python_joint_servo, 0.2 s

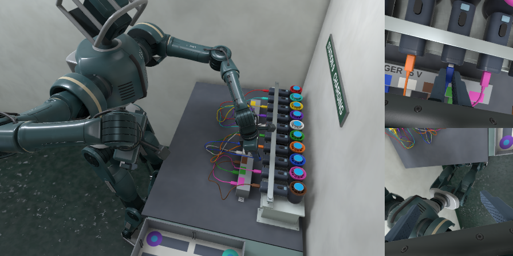R joints -25 118 41 90 -27 105 -166, 355 -313 470, -28 52 -81, 14 -81 -57, 110. L joints 85 14 -105 67 72 -66 72, 611 79 123, 34 6 -94, 20 -98 1, 12. Torso joints 458. Base. Camera 706 -708 1012, -32 65 -69, 90 43 -1
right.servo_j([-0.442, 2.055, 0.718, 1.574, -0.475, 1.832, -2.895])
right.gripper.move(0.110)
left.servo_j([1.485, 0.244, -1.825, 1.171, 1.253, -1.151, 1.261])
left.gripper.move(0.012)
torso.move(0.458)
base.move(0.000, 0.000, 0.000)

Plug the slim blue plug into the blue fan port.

right.servo_j([-0.450, 2.060, 0.718, 1.567, -0.474, 1.832, -2.900])
left.servo_j([1.477, 0.230, -1.822, 1.126, 1.249, -1.138, 1.234])
left.gripper.move(0.000)
